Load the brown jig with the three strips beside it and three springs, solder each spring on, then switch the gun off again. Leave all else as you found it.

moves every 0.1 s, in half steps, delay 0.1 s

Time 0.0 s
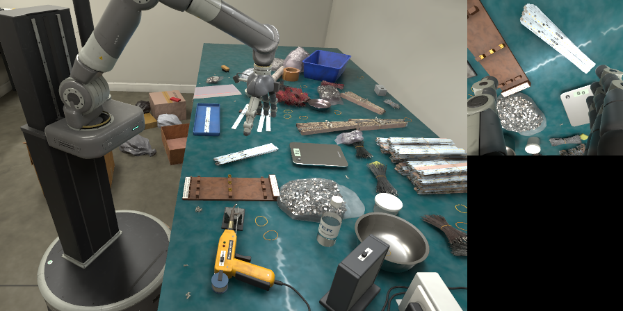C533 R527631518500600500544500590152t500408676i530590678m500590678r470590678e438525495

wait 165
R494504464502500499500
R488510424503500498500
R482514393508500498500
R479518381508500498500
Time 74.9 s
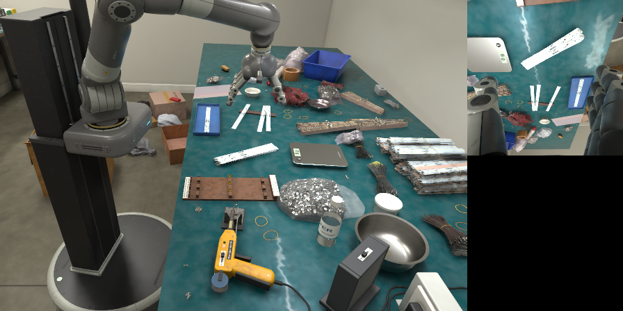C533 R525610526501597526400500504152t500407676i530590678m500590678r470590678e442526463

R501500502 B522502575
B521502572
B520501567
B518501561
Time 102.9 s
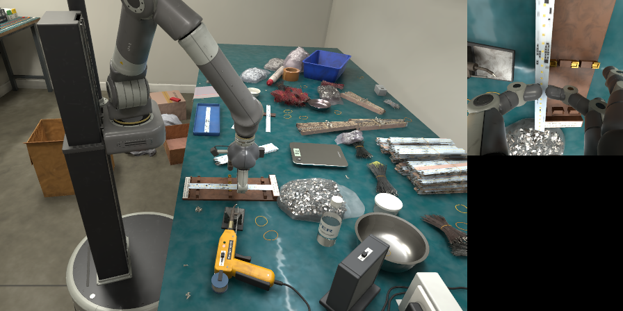C533 R512667467499600505497495600004t500483658i530600674m500511659r470600674e448524467

hold
hold
hold
hold
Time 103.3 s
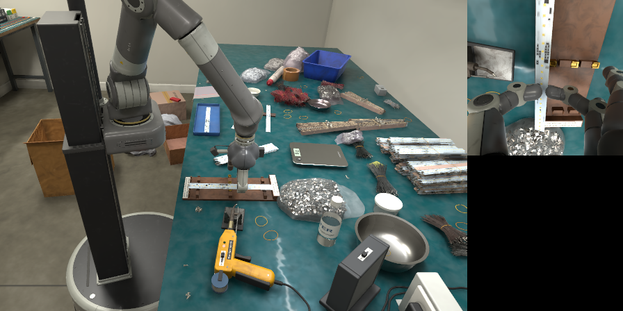C533 R512667467499600505497495600004t500483658i530600674m500511659r470600673e448524467

hold
hold
hold
hold
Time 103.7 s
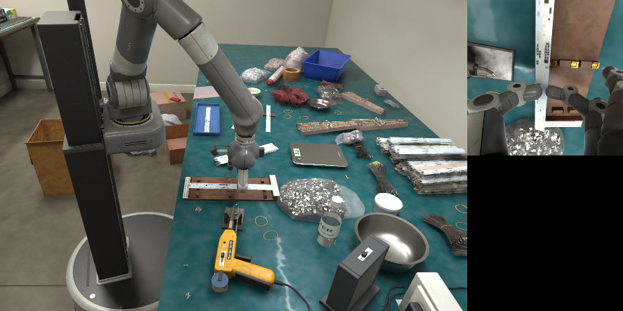C533 R512667467499600505497495600004t500483658i530600674m500511659r470600673e448524467

hold
hold
hold
hold
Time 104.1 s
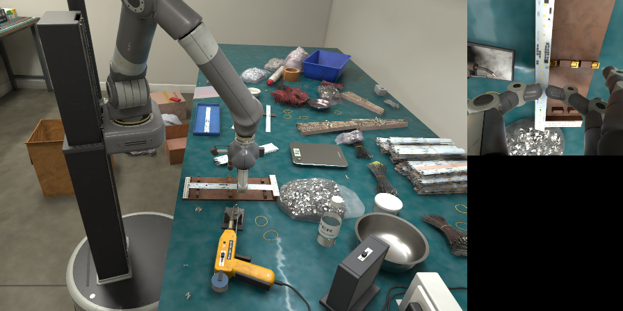C533 R512667467499600505497495600004t500483658i530600674m500511659r470600673e448524467

hold
hold
hold
hold
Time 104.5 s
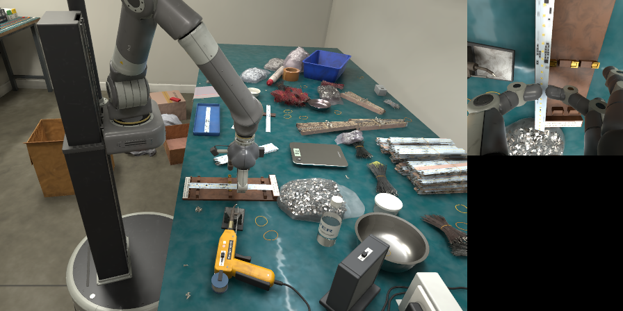C533 R512667467499600505497495600004t500483658i530600674m500511659r470600673e448524467

hold
hold
hold
hold
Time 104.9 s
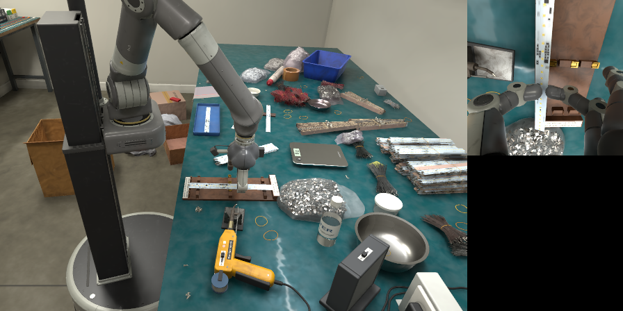C533 R512667467499600505497495600004t500483658i530600674m500511659r470600674e448524467

hold
hold
hold
hold
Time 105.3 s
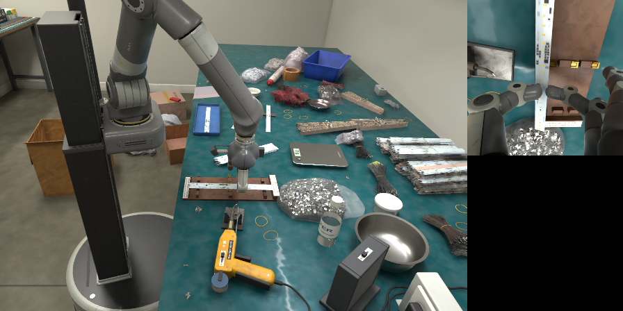C533 R512667467499600505497495600004t500483658i530600674m500511659r470600674e448524467

hold
hold
hold
hold
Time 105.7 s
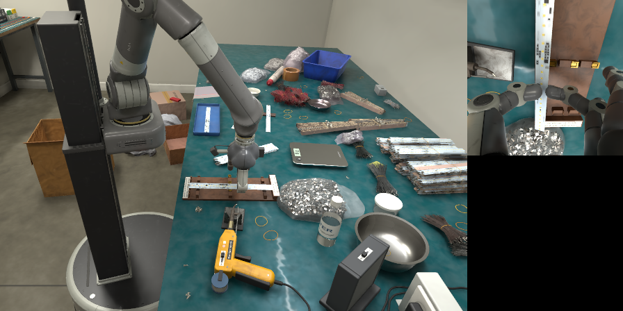C533 R512667467499600505497495600004t500483658i530600674m500511659r470600673e448524467

hold
hold
hold
hold
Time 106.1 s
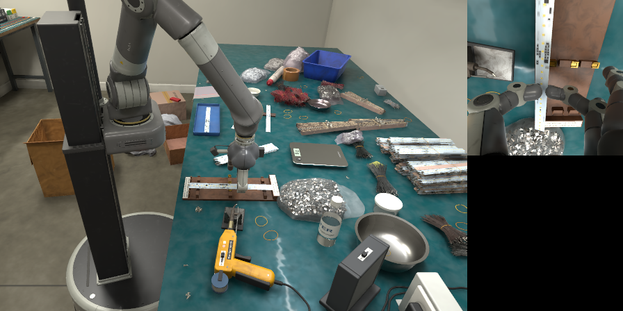C533 R512667467499600505497495600004t500483658i530600674m500511659r470600673e448524467

hold
hold
hold
hold
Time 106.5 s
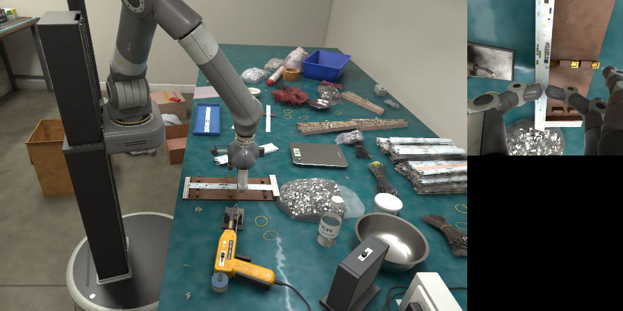C533 R512667467499600505497495600004t500483658i530600674m500511659r470600673e448524467

R500504500
R504518503
R505534504
R504534503
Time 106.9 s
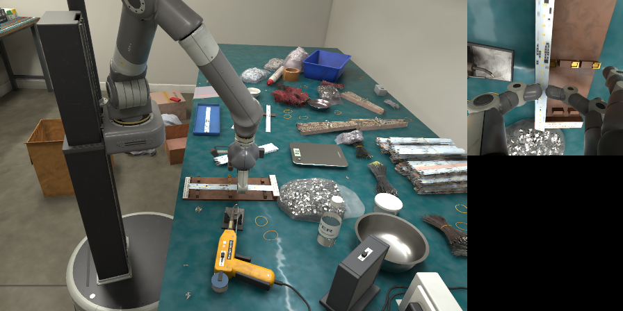C533 R512670468499600505497495600004t500483658i530600674m500511659r470600673e451526465

R501524502498500501500
R502512499
R504506500
hold
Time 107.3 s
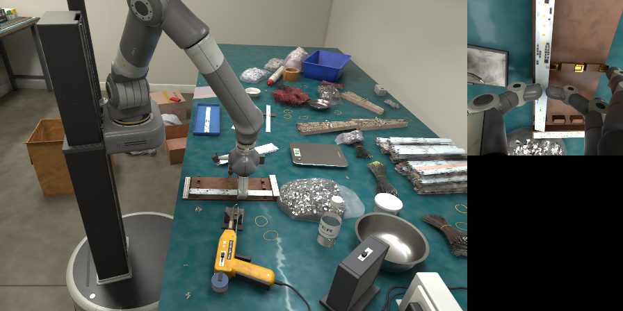C533 R513675468498600505497495600004t500484657i530604671m500511660r470600673e453528464

R505502497
R503502498499500498500
R503502498498500497500
R502504499498500497500
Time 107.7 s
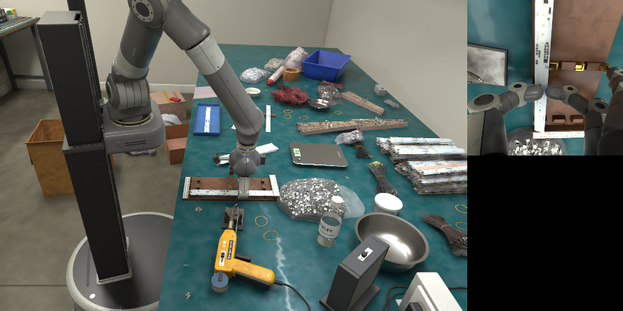C533 R513675468498600506497494600001t500485656i530604671m500510659r470600673e453528464

R502504499498500497500t500501500
R501504497498500497500
Rm500496499
hold
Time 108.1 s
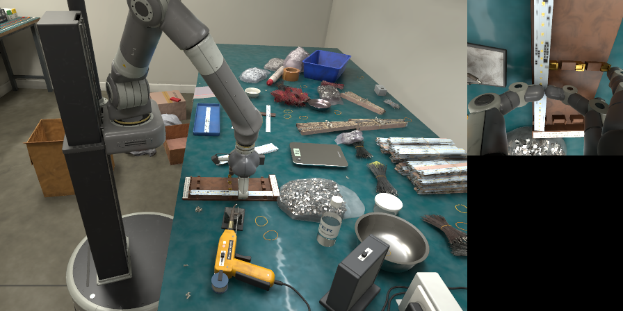C533 R513675468500600506497494600000t500486656i530605671m500510659r470600673e453528464

hold
Rt500501501m500496498
hold
R500500500500500500500
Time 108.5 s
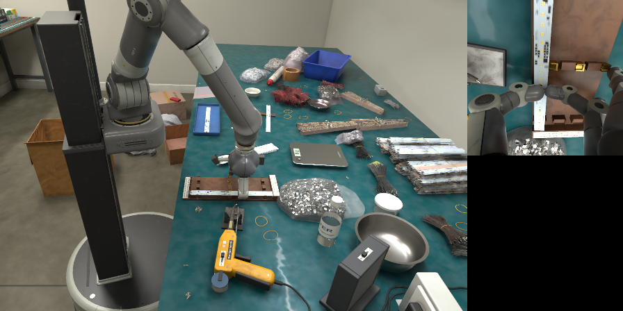C533 R513675468500600506497494600000t500487656i530605671m500509660r470600673e453528464

Rt500501500m500495497
hold
hold
R500500500500500500500
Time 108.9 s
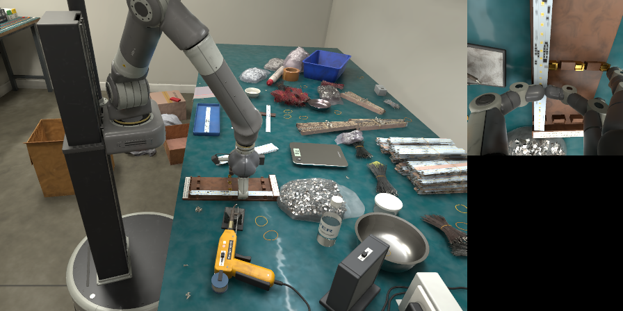C533 R513675469500600506497494600000t500487656i530604671m500509660r470600673e453528464

hold
hold
hold
Rm500496498
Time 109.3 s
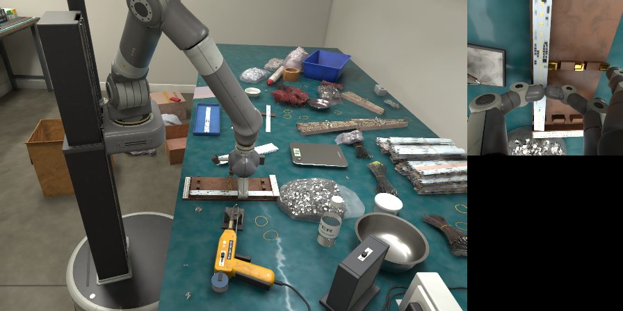C533 R513675469500600506498494600000t500487656i530604672m500508660r470600673e453528463

Rt500499501i500501500m500499499r500505498
Rt500493502i500509495m500507500r500515491
Rt500488502m500514500r500519487
Rt500487502i500516489m500514500r500518487
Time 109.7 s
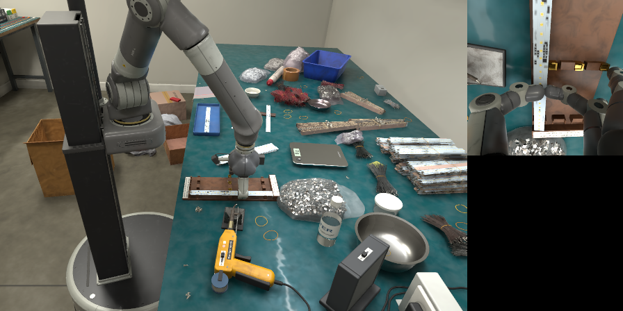C533 R513675469500600506497494600004t500485657i530609669m500512660r470609669e453528463

Rt500490502i500514489
Rt500493502r500506495
Rt500494502
Rt500495501i500504496
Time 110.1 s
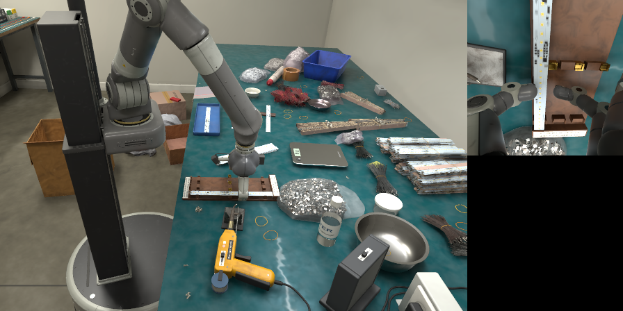C533 R513675469500600506497494600025t500475657i530621660m500523660r470623658e453528464

Ri500504496
Ri500504496
Rt500501500i500505496
Rt500503500
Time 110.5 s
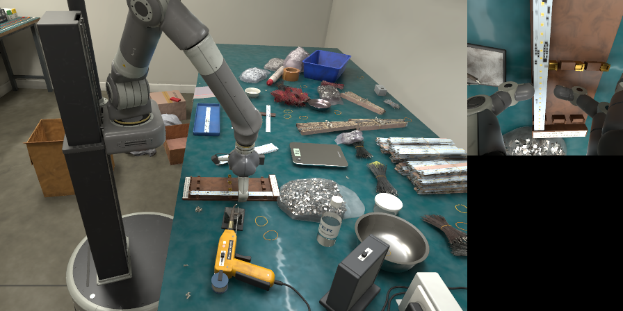C533 R513675469500600506497494600029t500471658i530621660m500523660r470624657e453528464

Ri500503497
hold
hold
hold
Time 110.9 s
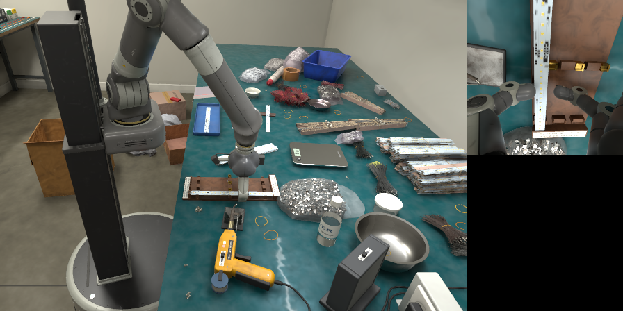C533 R513675469500600506497494600026t500474658i530625657m500523660r470624657e453528464

hold
hold
hold
hold
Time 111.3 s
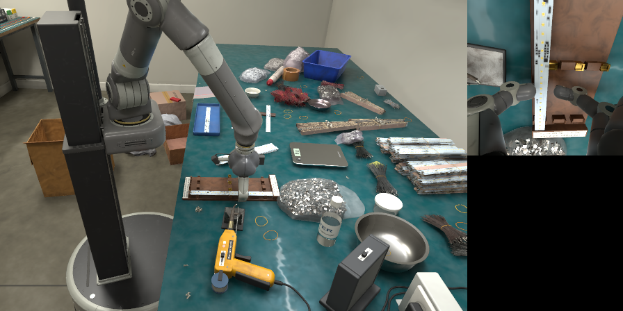C533 R513675469500600506497494600026t500474658i530625656m500523660r470624657e453528464

hold
hold
hold
hold
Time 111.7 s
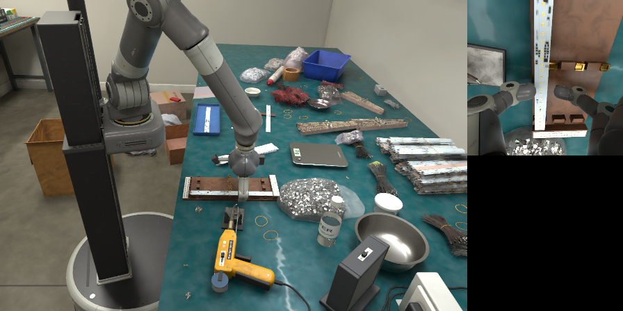C533 R513675469500600506497494600026t500474658i530625656m500523660r470624657e453528464

hold
hold
hold
hold
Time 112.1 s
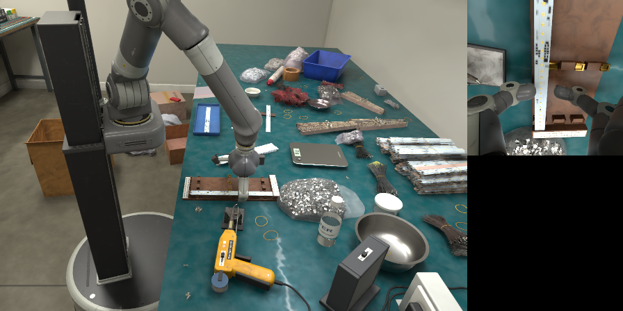C533 R513675469500600506497494600026t500474658i530625656m500523660r470624657e453528464

hold
hold
R500498500t500499500m500501500
R500490496t500497500m500503500
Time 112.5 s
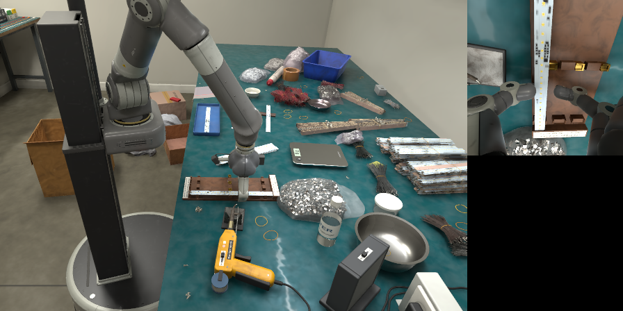C533 R513675469500600506497494600026t500474658i530625656m500524660r470624657e453528464

R502478492497498499500
R502454495
R500432500
R500420509500504500500
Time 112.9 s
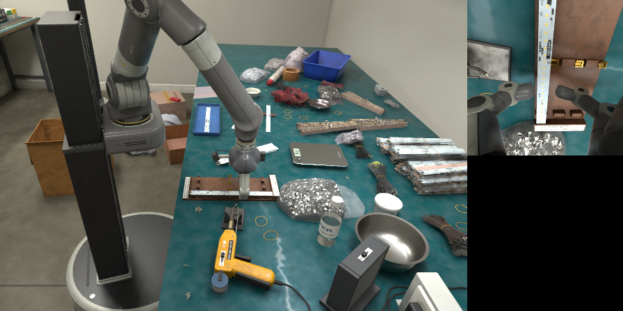C533 R514668468500600505496495600032t500471658i530625656m500526660r470624657e447523468

R505422522500508500500
R514444558501518502500
R523470595503530501500
R529490614501536502500
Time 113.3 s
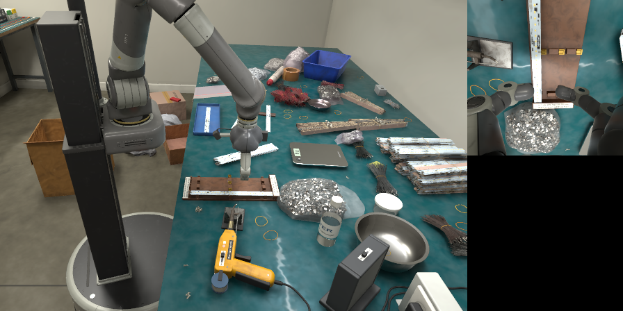C533 R516653477501600505507495600032t500471658i530625656m500526660r470624657e443517479

R528498617501536502500
R529500619503536501500
R529500619502538499500
R528500620502538499500
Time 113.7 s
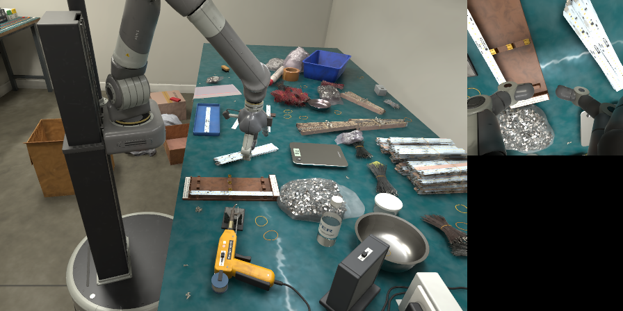C533 R522653502502600505535495594032t500471658i530625656m500526660r470624657e451517489

R528500620503538501500e537508534
R528500617503538501500e539512533
R528500617502536499500e539512542
R528500620502536499500e541512548
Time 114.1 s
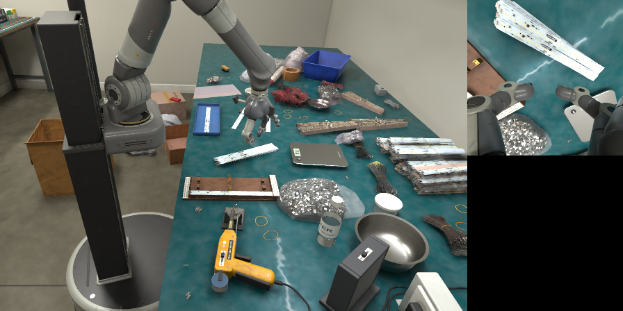C533 R529653529502600505560495579032t500471658i530625656m500526660r470624657e460519498

R528498620502538499500e540516551
R528500617502538499500
R529500619503536496500
R528500620503536496500
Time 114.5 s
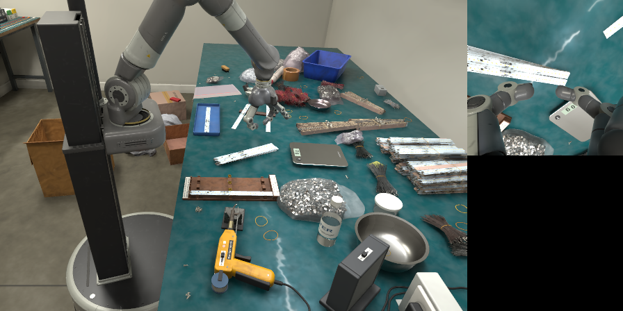C533 R535653555504600504581494559032t500471658i530625656m500526660r470624657e469524510

R528500620502538499500
R529500619502538499500
R529500619501536497500
R527498618501536497500
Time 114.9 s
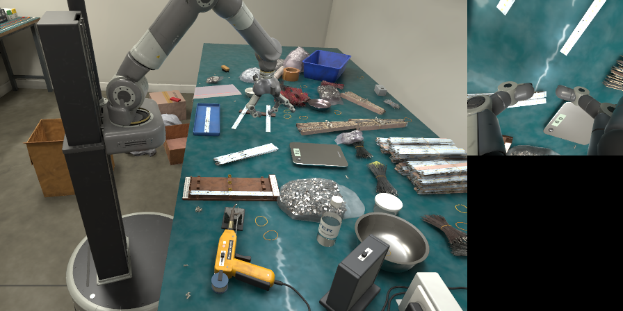C533 R542653581505600503594494533032t500471658i530625656m500526660r470624657e477531526

R528500620503536496500
R529500619503536496500e526552575
R528504615501536497500
R523524595502530499500
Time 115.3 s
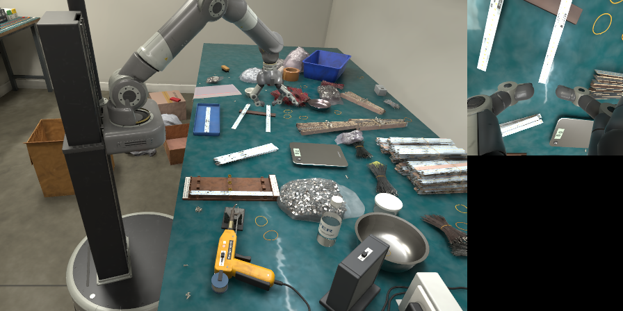C533 R548653607507600502600493505032t500471658i530625656m500526660r470624657e483543544

R518546573502522499500
R512556537501512497500
R503554510
R501534497
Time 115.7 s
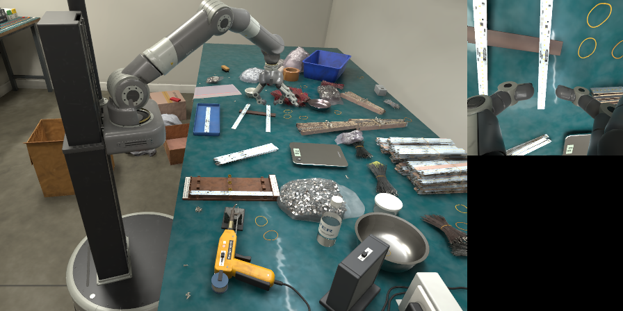C533 R551663621507600500599493491032t500471658i530625656m500526660r470624657e486554553

hold
R501500497502500499500
hold
hold
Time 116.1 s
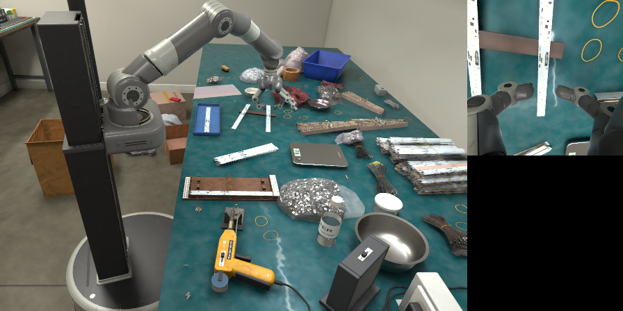C533 R551666620508600501599492491032t500471658i530625656m500526660r470624657e487554553

R500500500
hold
hold
hold
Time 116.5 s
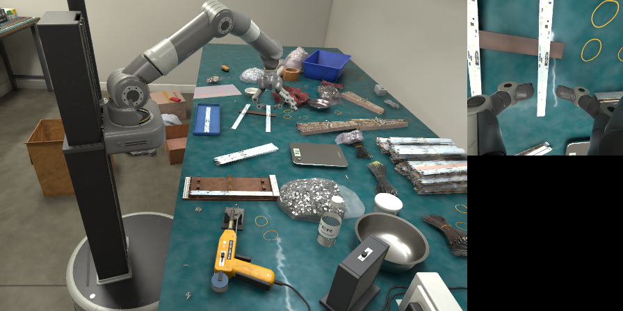C533 R551666620508600501599492491032t500471658i530625656m500526660r470624657e487554553

hold
hold
hold
hold
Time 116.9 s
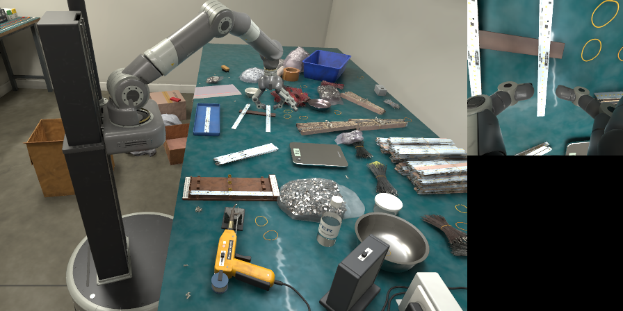C533 R551666620508600501599492491032t500471658i530625656m500526660r470624657e487554553

hold
hold
hold
hold
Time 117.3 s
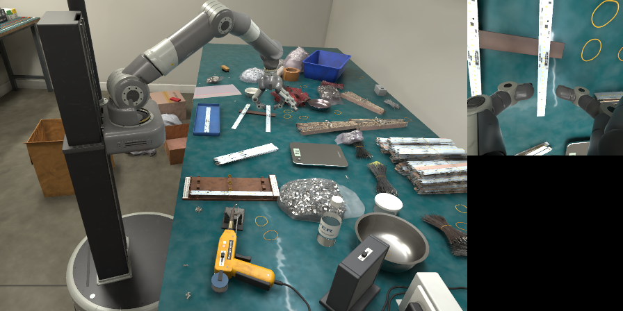C533 R551666620508600501599492491032t500471658i530625656m500526660r470624657e487554553

hold
hold
hold
hold
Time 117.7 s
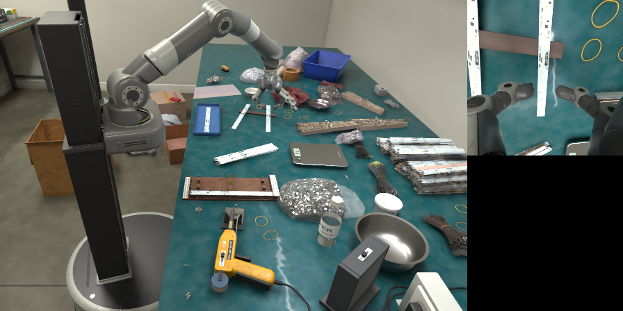C533 R551666620508600501599492491032t500471658i530625656m500526660r470624657e487554553

hold
hold
hold
hold
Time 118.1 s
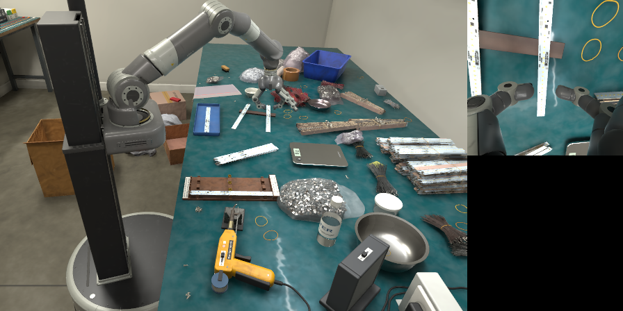C533 R551666620508600501599492491032t500471658i530625656m500526660r470624657e487554553

hold
hold
hold
hold
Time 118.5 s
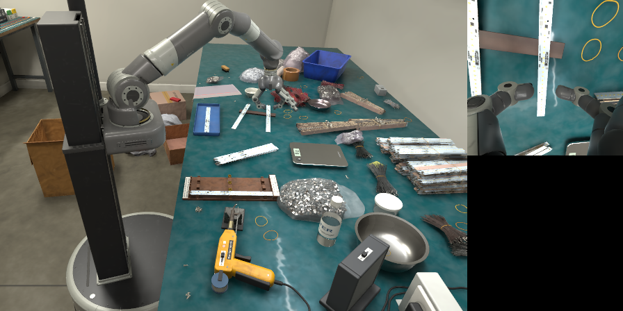C533 R551666620508600501599492491032t500471658i530625656m500526660r470624657e487554553

R500526500503500501500t500503500m500498500
R500550500504500500500t500504499i500497502m500497499r500498502
R501558497t500502500i500500501m500498500r500501500
R501546497502500499500t500502499i500498502m500498499r500498502
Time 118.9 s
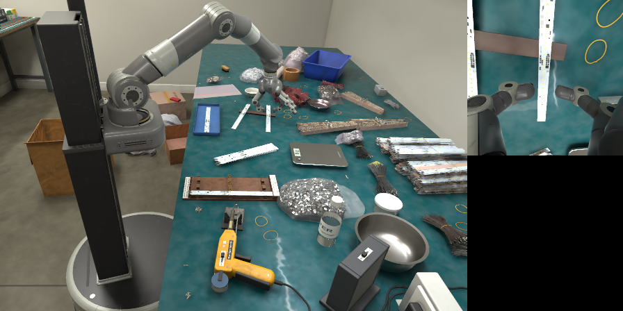C533 R551673620508600503599492491028t500473658i530623658m500525660r470624658e489557553

R500532500502500499500i500496504r500494505
R500520500t500500501i500501499m500500501r500501499
R500510500t500499501i500502498
Rr500504497
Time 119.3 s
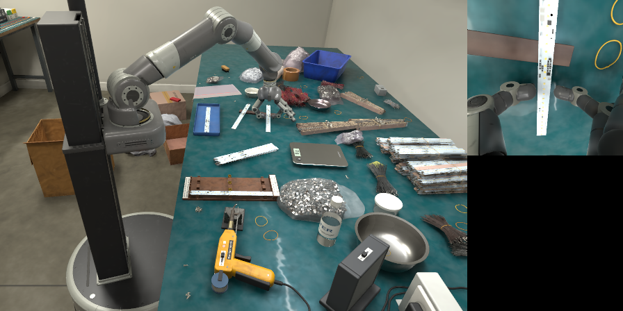C533 R551679620508600504599492491026t500474658i530622659m500524660r470622659e490559554

R500500500
hold
hold
hold
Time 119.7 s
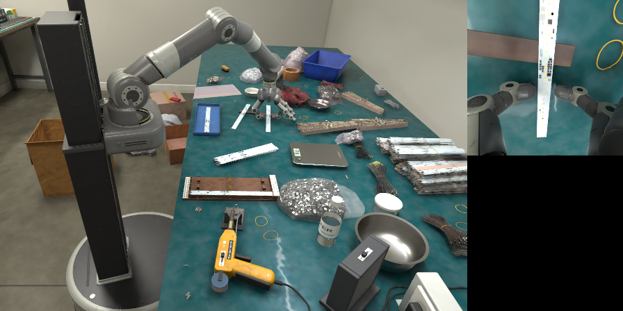C533 R551679620508600504599492491027t500474658i530624657m500524660r470625657e490559554

hold
hold
hold
hold
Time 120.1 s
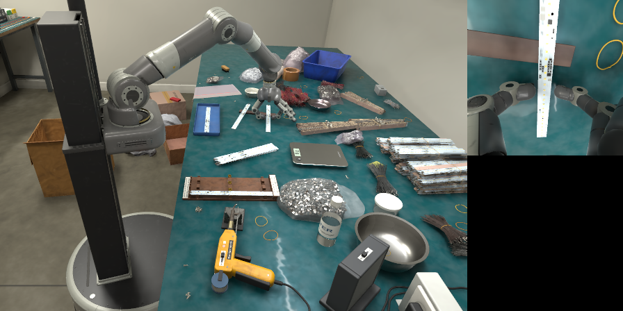C533 R551679620508600504599492491027t500474658i530624657m500524660r470625657e490559554

hold
hold
hold
hold
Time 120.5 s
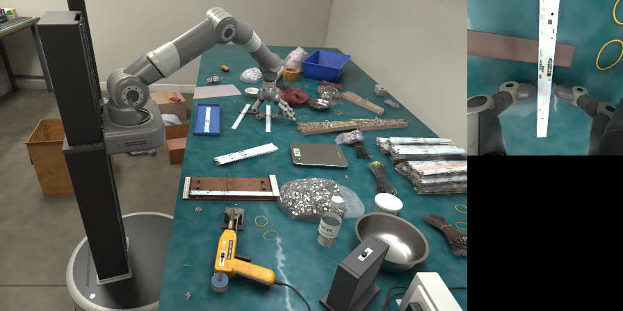C533 R551679620508600504599492491027t500474658i530624657m500524660r470625657e490559554

hold
hold
hold
hold
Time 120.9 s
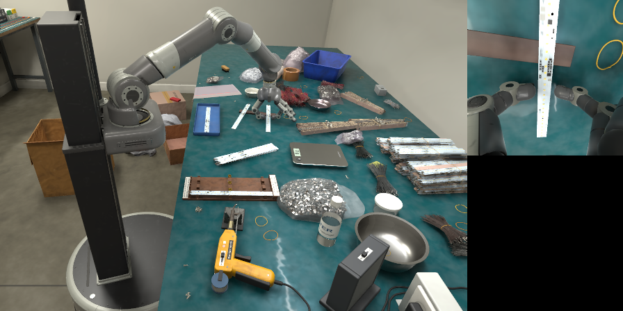C533 R551679620508600504599492491027t500474658i530624657m500524660r470625657e490559554

hold
hold
hold
hold
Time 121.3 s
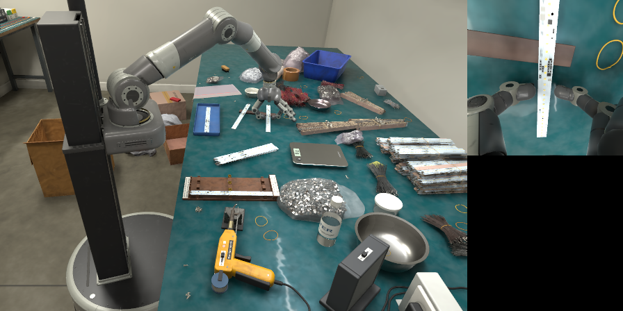C533 R551679620508600504599492491027t500474658i530624657m500524660r470625657e490559554

Rt500503500m500497500
Rt500505500m500495500
Rt500505500m500495500
Rt500504500m500495500
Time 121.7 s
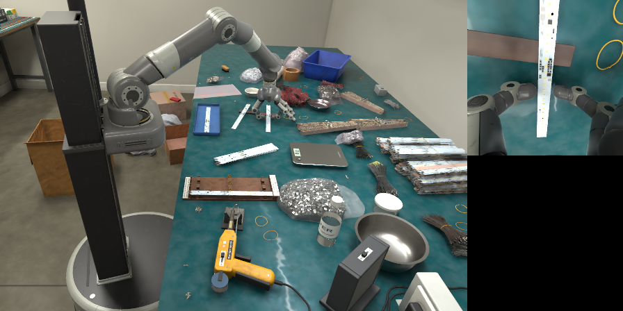C533 R551679620508600504599492491021t500476658i530624657m500521660r470625657e490559554

Rt500503500m500495500
Rt500503500m500494500
Rt500504500m500494500
Rt500500499m500498499
